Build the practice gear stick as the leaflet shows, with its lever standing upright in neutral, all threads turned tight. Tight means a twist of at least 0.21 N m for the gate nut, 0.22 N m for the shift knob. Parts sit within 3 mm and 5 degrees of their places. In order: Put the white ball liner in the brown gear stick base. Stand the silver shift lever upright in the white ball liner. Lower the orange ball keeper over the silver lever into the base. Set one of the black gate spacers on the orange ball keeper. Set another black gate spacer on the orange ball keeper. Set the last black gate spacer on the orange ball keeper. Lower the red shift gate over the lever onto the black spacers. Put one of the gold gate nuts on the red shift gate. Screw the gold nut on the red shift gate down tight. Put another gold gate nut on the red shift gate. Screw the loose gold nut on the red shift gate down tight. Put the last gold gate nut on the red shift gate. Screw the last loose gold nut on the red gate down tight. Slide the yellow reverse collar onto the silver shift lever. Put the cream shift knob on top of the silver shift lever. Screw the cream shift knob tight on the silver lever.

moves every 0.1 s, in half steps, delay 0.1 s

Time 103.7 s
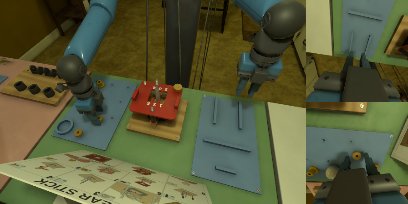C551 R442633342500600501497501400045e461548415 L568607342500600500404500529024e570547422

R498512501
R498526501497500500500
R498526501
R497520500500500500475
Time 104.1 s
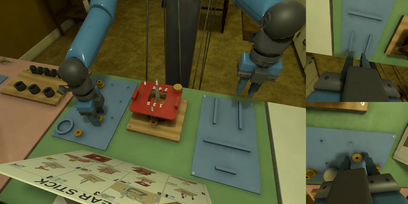C551 R441637342500600500497500400045e461548414 L568607342500600500404500529024e570547422

R499512498
R500506500
hold
hold
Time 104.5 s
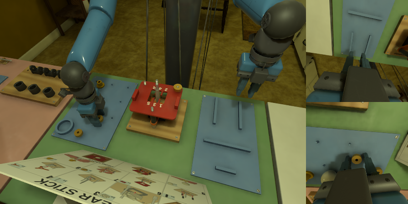C551 R441640342500600500497500400034e461547412 L568607342500600500404500529024e570547422

hold
hold
hold
R503482500
R506464498500498500500
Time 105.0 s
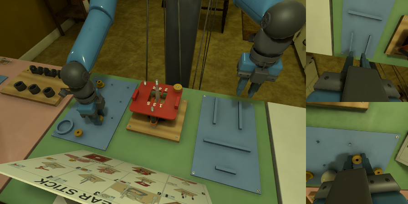C551 R441639342500600500497500400029e461547412 L568607342500600500404500529024e570547422

R515448497500490500500
R526434496500478500500
R543424494500464500500
R558416488500450500500
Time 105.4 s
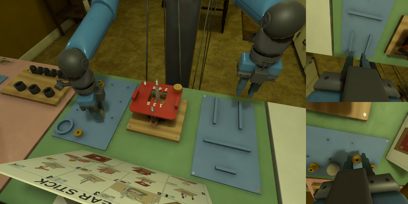C551 R446626341500600499509499400029e463548417 L568607342500600500404500529024e570547422

R574420486500432500500
R586426482502420499500
R595438481503412500500
R601448479502408499500
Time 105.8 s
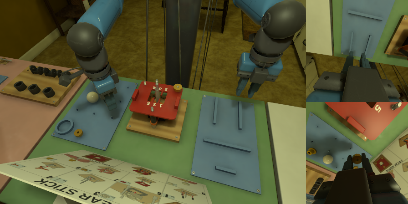C551 R462609338500600500559500419029e465549419 L568607342500600500404500529024e570547422

R604460480502408499500
R599474480500412500500
R588490481499424498500
R574502486500440497500
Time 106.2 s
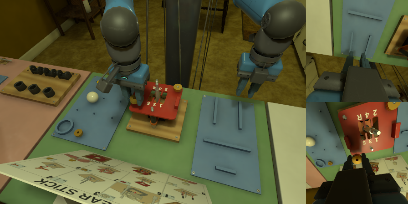C551 R484602334499600500596501473029e469548413 L568607342500600500404500529024e570547422

R555510490502456499500
R537514493500470500500
R519512496
R506508498499496498500
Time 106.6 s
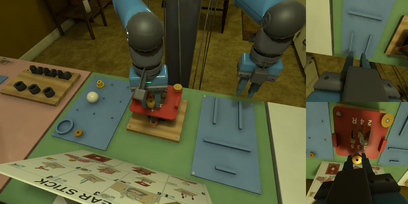C551 R495605332499600500600501503029e473546409 L568607342500600500404500529024e570547422

R500504500
hold
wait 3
R500500500
R499504498
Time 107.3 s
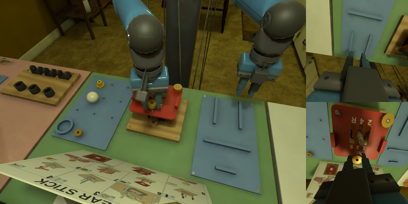C551 R495606332500600500600500504029e473546409 L568607342500600500404500529024e570547422

R497506500
R498506501
R500508500
R500508500
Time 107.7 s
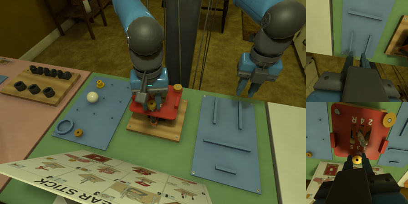C551 R495607332500600500600500504029e473546409 L568607342500600500404500529024e570547422

R500508500
R500508500
R500508500
R500508500
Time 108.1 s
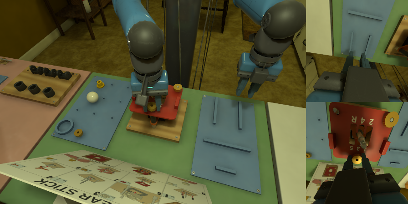C551 R495609332500600500600500504029e473546409 L568607342500600500404500529024e570547422

hold
R500502500
hold
hold
R500502500498550501500
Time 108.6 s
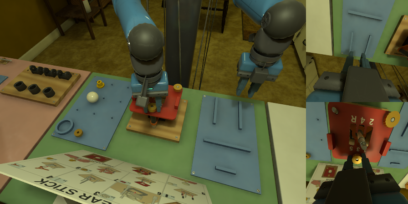C551 R495610332500600500600500504029e473546408 L568607342500600500404500529024e570547422

R497502500498600501500
R497502500500616500500
R498502501500618500500
R498502501500618500500
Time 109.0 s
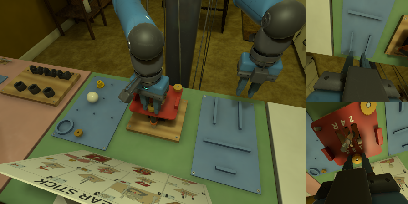C551 R495610332500600499585500448029e473546409 L568607342500600500404500529024e570547422

R498502501500618500500
R498502501500618500500
R498502501500618500500
R500502500500616500500
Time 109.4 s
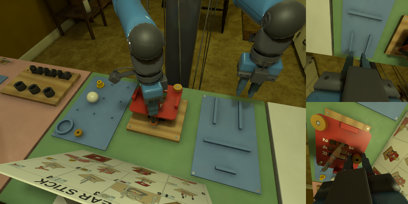C551 R494610332500600500512500401029e473546409 L568607342500600500404500529024e570547422

R500502500498616501500
R500502500498618501500
R500502500500618500500
R498502501500616500500
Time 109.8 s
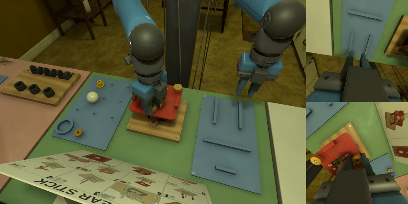C551 R495610332499600500430499429029e473546409 L568607342500600500404500529024e570547422

R497502500498618501500
R499502498498618501500
R500502500498618501500
R500502500498618501500
